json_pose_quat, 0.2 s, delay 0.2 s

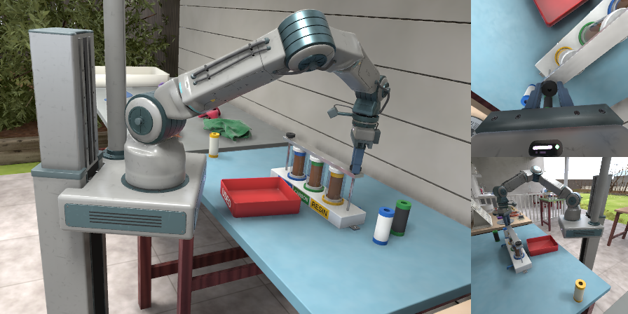R 593 140 175, -1 0 -100, 17 99 -1, 31. Base. Camera 240 -913 557, 1 94 -34, 100 1 7
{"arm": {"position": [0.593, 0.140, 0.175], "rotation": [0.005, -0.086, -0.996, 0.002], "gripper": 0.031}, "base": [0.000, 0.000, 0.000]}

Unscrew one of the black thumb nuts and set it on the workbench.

{"arm": {"position": [0.594, 0.140, 0.177], "rotation": [0.002, 0.127, -0.992, -0.001], "gripper": 0.042}}
